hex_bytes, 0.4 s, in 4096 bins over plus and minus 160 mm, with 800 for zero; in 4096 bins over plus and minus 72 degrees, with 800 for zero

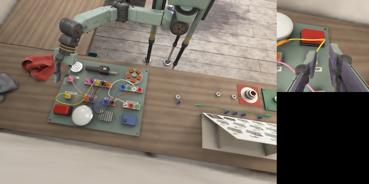R -354 618 291, -35 64 -68, -93 -29 21, 21. Base. Camera 772, 4 94 35, 100 -4 0

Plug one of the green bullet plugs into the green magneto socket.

9DE4785A378275A67ACF7800800800
